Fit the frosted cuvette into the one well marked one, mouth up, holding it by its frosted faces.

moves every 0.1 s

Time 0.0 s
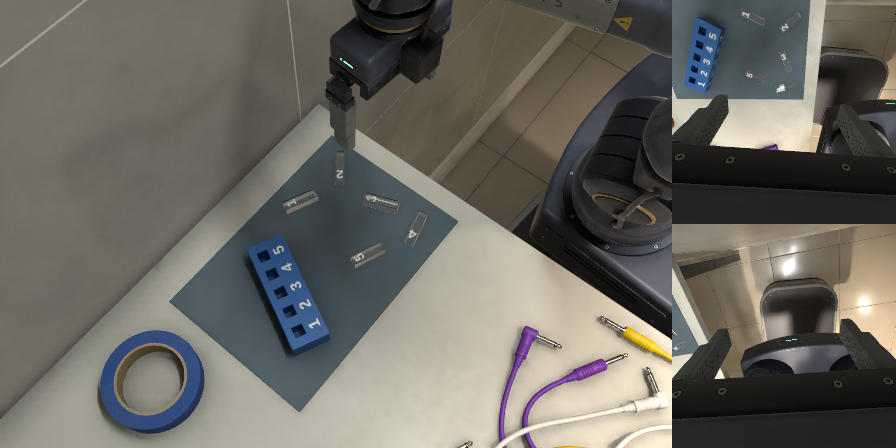C564 R545638426500600500570500571110e621585442 L506646355500600500570500571110e574584317

R501499500 L501499500500500500460
L501504500500499499460
L501511500499498498460
L501524501497495496500
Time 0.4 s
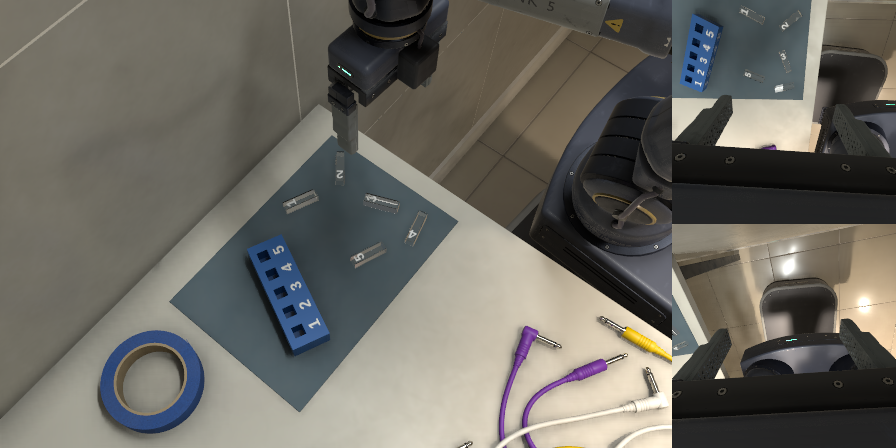C564 R545638426500600500570500571110e621585442 L506649355502600499568499573095e573583317

L500537502495492494460
L499545502494490492460
L499549502494488490460
L499547501494488489471
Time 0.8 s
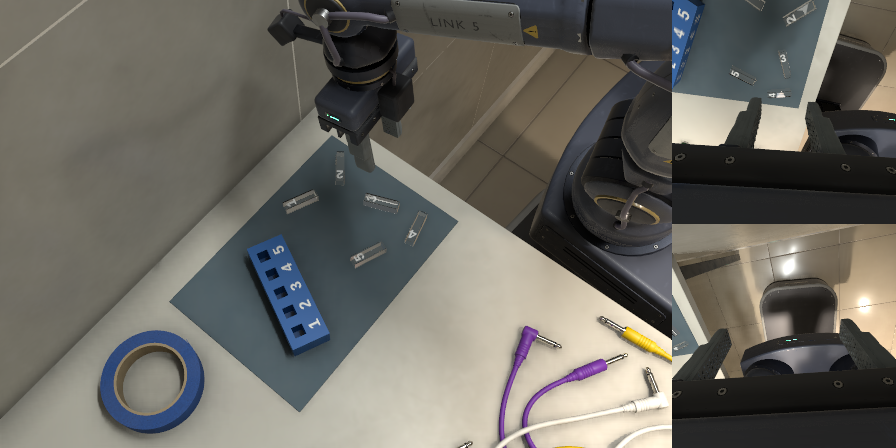C564 R545638427500600500570500571110e621585442 L505669356517598492556497583037e561582324

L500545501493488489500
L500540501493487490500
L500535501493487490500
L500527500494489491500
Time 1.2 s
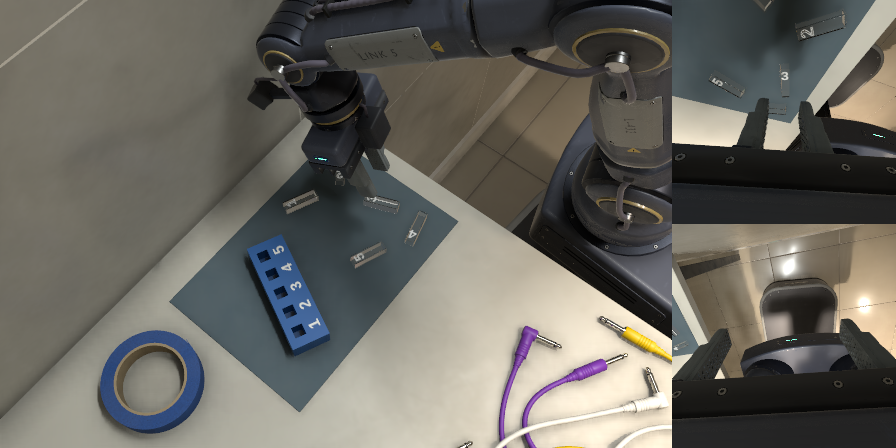C564 R545638426500600500570500571110e621585442 L504686356535593487539499592030e543586334

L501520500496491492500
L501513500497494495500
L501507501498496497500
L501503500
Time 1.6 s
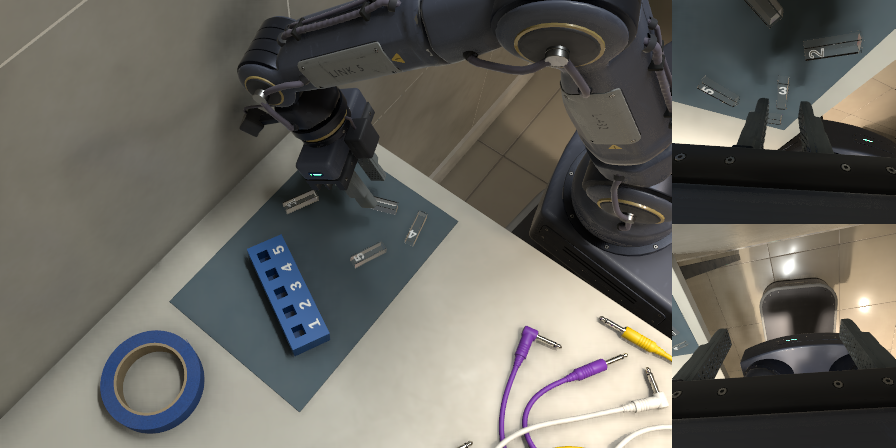C564 R545638426500600500570500571110e621585442 L504692356543589486531500595030e534589338

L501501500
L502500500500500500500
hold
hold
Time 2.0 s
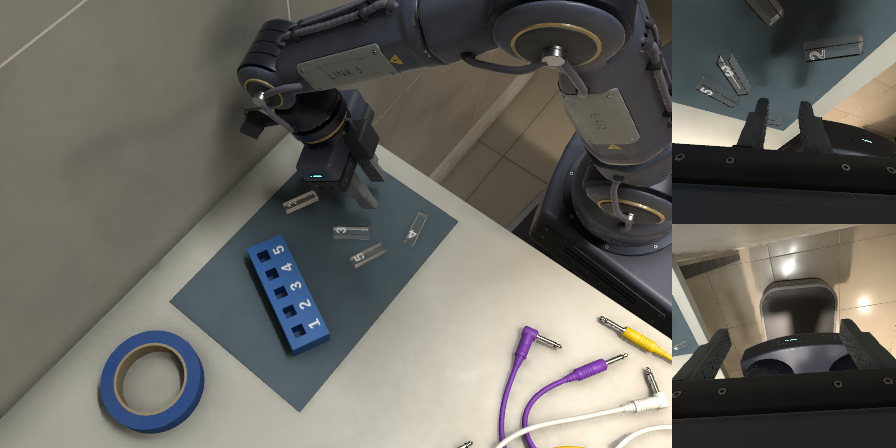C564 R545638426500600500570500571110e621585442 L504692356543589486530500595030e534590339

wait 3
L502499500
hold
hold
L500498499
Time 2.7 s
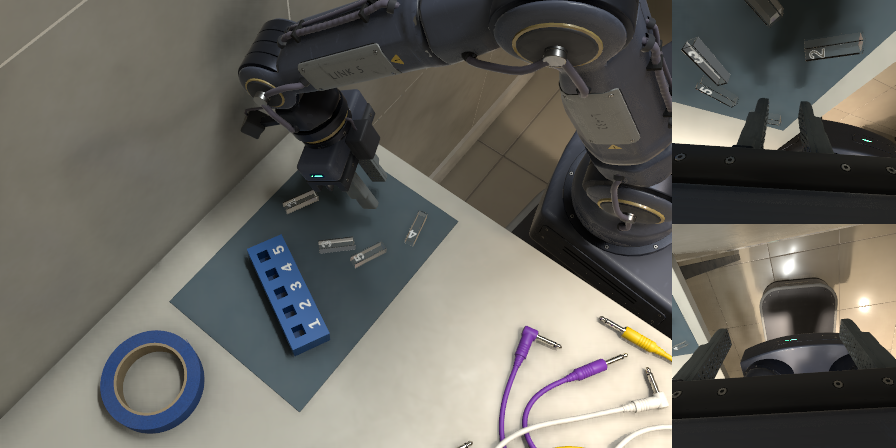C564 R545638426500600500570500571110e621585442 L504692356543589486531500595030e534590339

L497498496500498500500
L493498491499496499500
L486498483499492498500
L479498478500489498500
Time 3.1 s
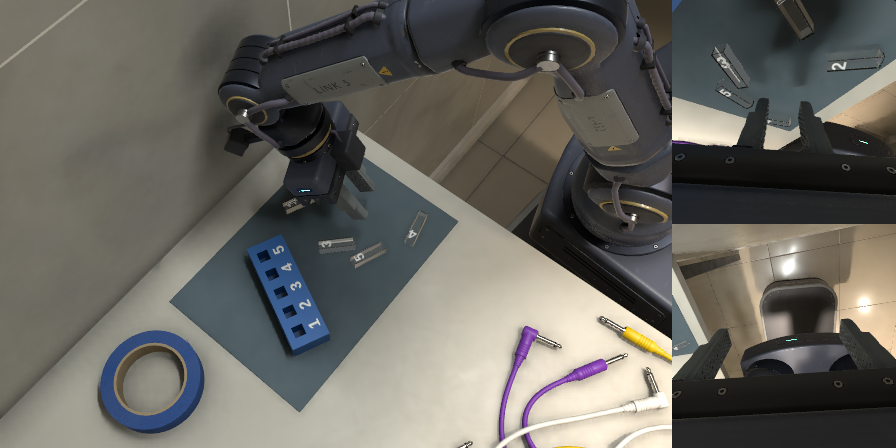C564 R545638427500600500570500571110e621585442 L499691351546588490522500598030e532591338

L478498476500487498500
L480498478500486497500
L485499483499486497500
R502500500 L489500487499486498500
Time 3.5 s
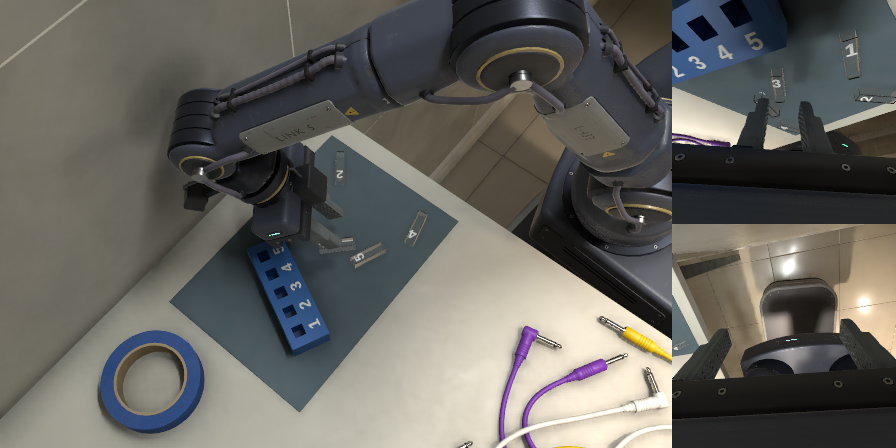C564 R545638426500600500570500571110e621585442 L491691342551586499502500600030e526595338

L494500493500488498500
L497499496500491498500
L499500498499494499500
L500500500500496500500
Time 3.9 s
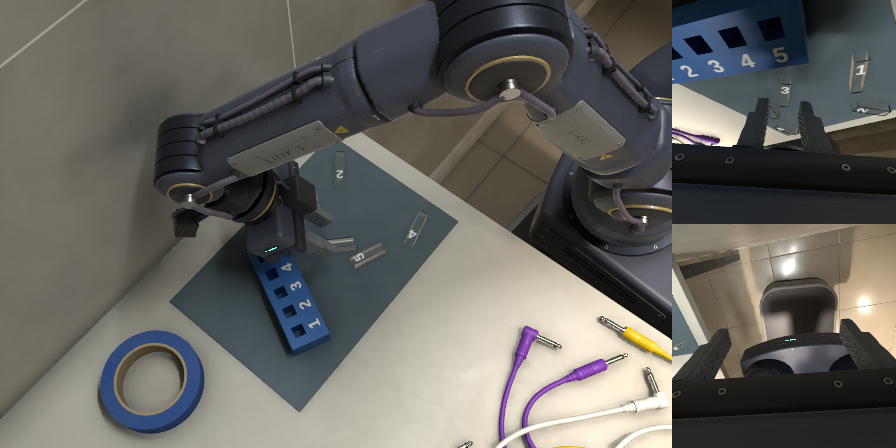C564 R545638426500600500570500571110e622585442 L489691341553585505489500599030e524597337

L501500500500498500500
hold
L502500500
hold
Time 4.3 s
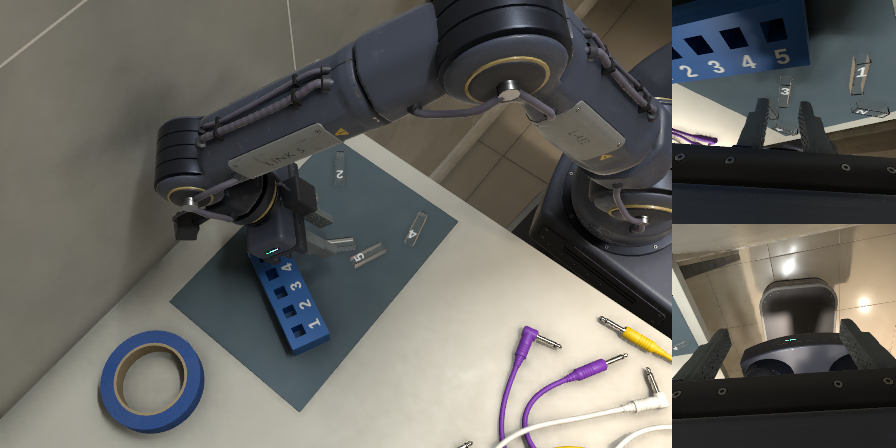C564 R545638426500600500570500571110e622585442 L490692340553585506488500599030e523597337

hold
hold
L501504500
L501509500
L501511500
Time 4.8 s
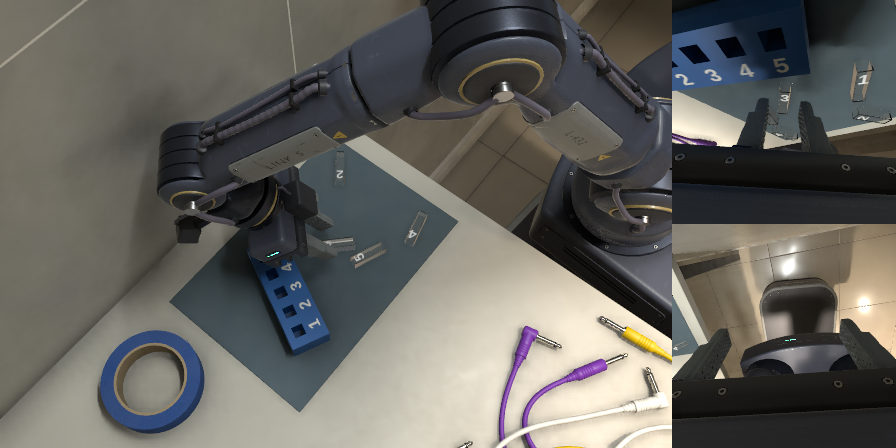C564 R545638426500600500570500571110e622585442 L490694341553585506488500599030e522598337

L501510500500501501495
L501507500
L501504500
hold
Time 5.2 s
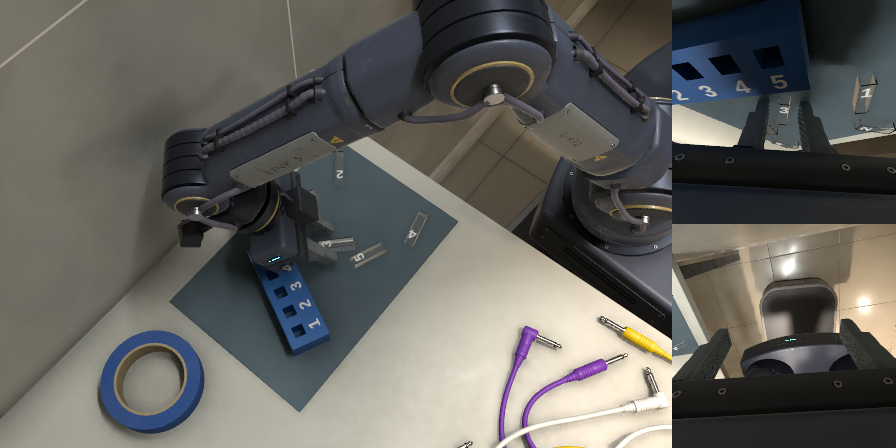C564 R545638426500600500570500571110e622585442 L490697340552585505489500599029e521599337

hold
L501499500500500500495
hold
L501499500500500500495
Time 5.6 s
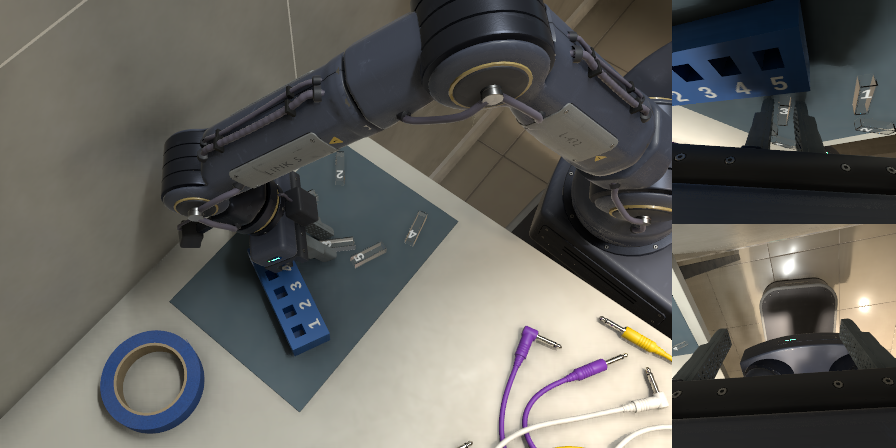C564 R545638426500600500570500571110e622585442 L489698340552585506489500599015e521599337

hold
L501499500500500500496
hold
L501499500500500500497
hold
L502499500500500500497
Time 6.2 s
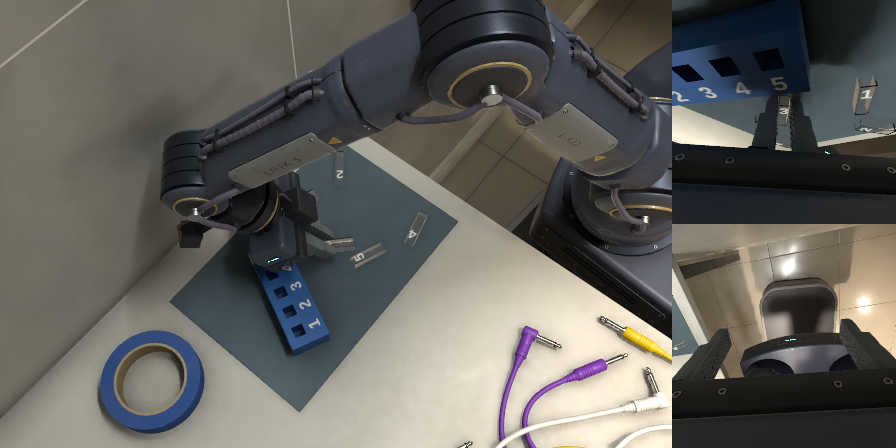C564 R545638426500600500570500571110e622585442 L489698340553585506489500599012e521600337

L502498500500500501497
L501494500500500502497
L501489499499499504497
L500485497497499509497
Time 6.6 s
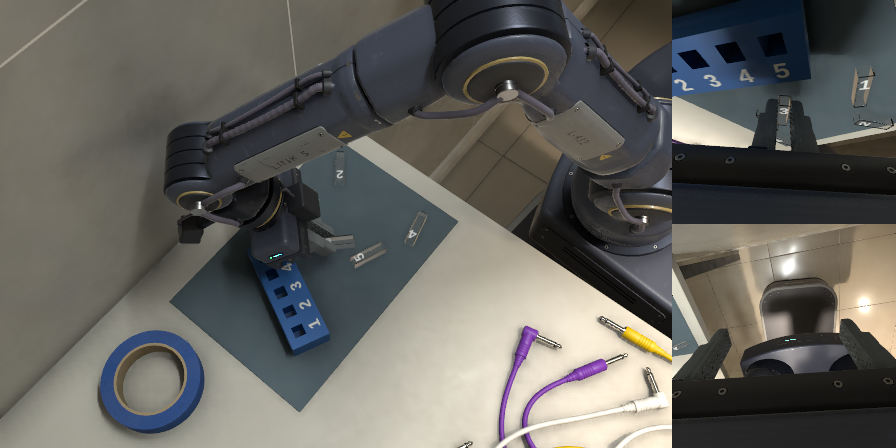C564 R545638426500600500570500571110e622585442 L489695340549587505488501599012e523597337

L499483495495499513497
L498481492494498516497
L498481489494498518497
L497483487494498518497
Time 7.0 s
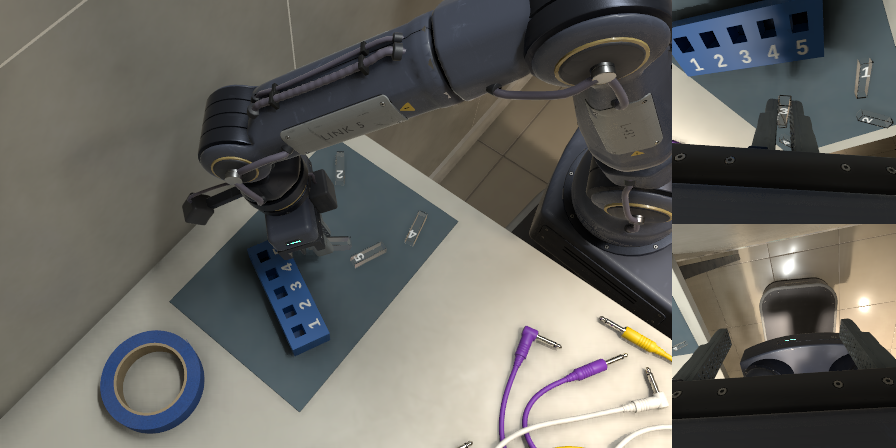C564 R545638426500600500570500571110e621585442 L488687336526597498485507599012e537589334

L496485486494498517497
L495487484494498517497
L495488482493498518497
L495490481493498518497
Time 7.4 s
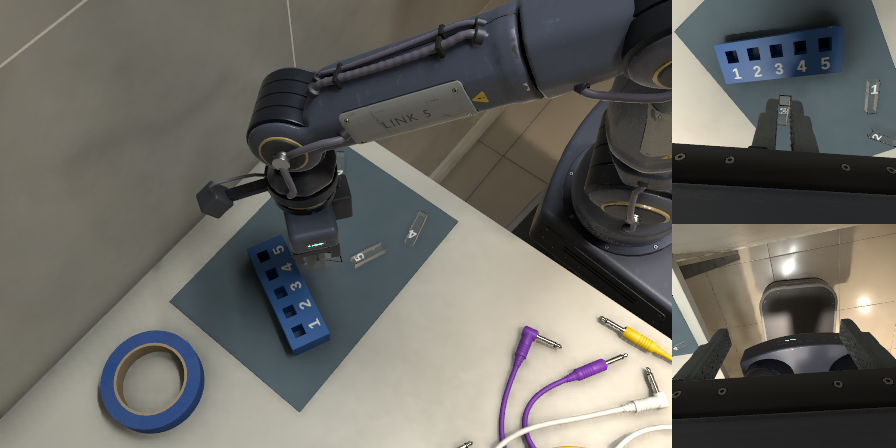C564 R545638426500600500570500571110e621585442 L486682329500599488479512597012e551584329

L495492482494498517497
L495493482494498517497
L495494481494498518497
L495496482494498518497
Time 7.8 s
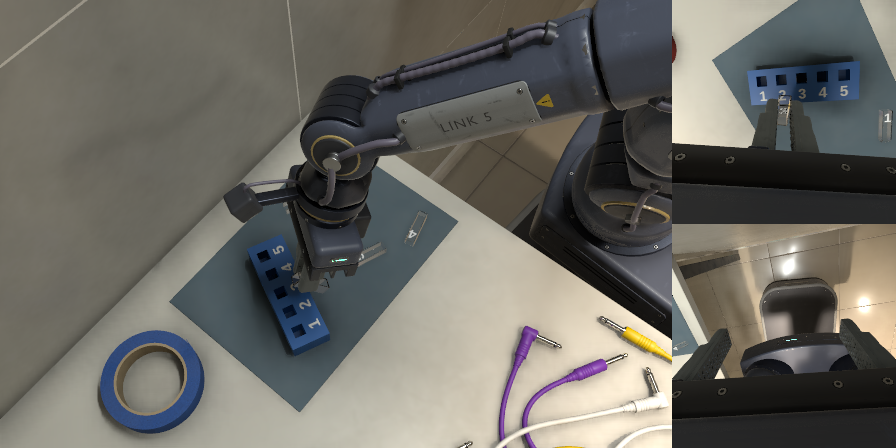C564 R545638426500600500570500571110e621585442 L483680321476595479473514595012e562582325

L496497483493498518497
L496498485493498517497
L497500486493498518497
L497502488494498517497
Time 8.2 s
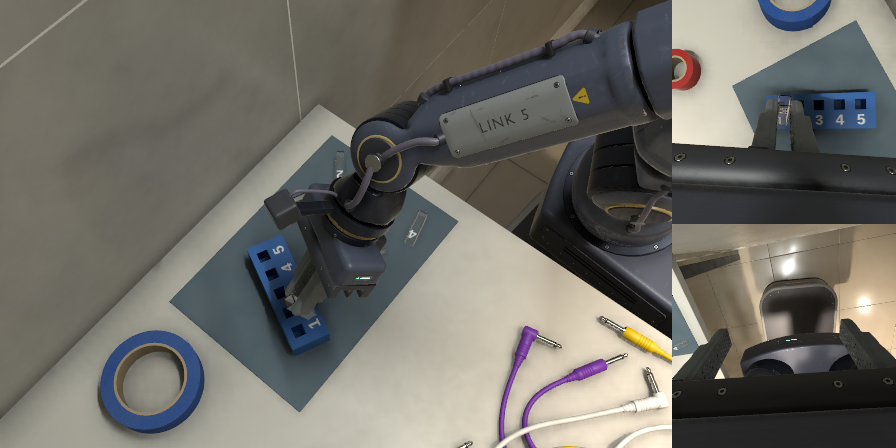C564 R545638426500600500570500571110e621585442 L481680315456584469467516593012e568582324

L498503491494498517497
L499503494494498515497
L500503497495499513500
L500502498497499510497
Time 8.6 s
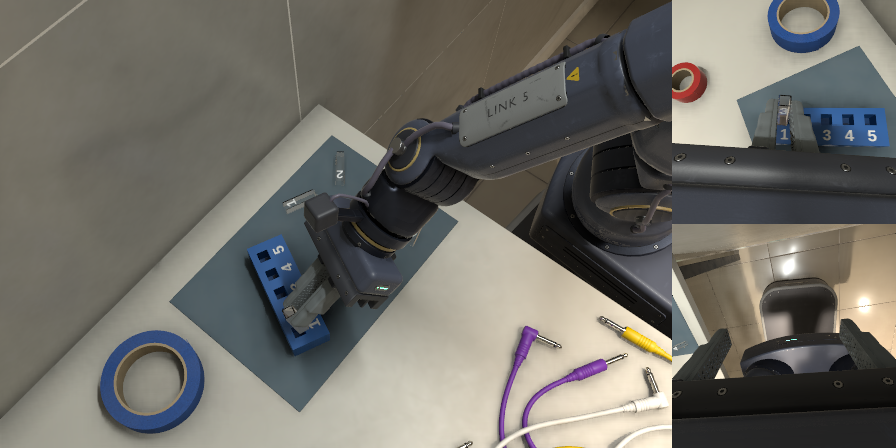C564 R545638426500600500570500571110e621585442 L480682312439569461461516591012e566581325

L501501499499499507497
L501501500499500503497
L501502500499500501497
L501502500500500500497
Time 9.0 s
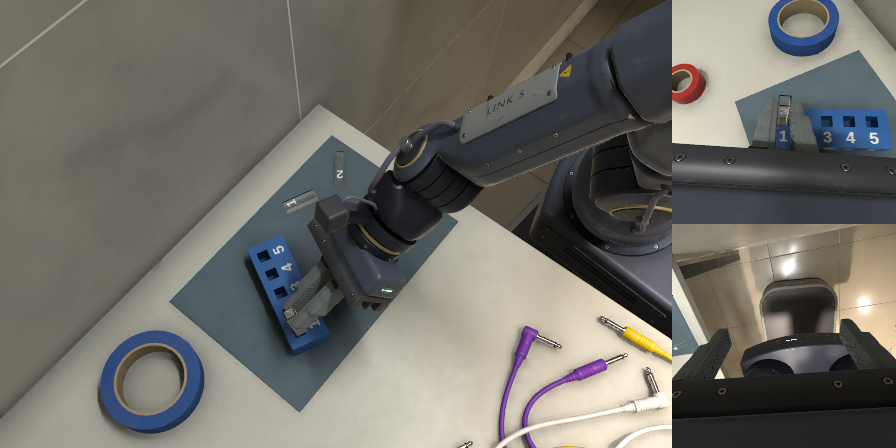C564 R545638426500600500570500571110e621585442 L480683312436566460460516590012e564582326

L501501500500500500497
L501500500500500500497
L501499500500500501497
L501499500500500501497
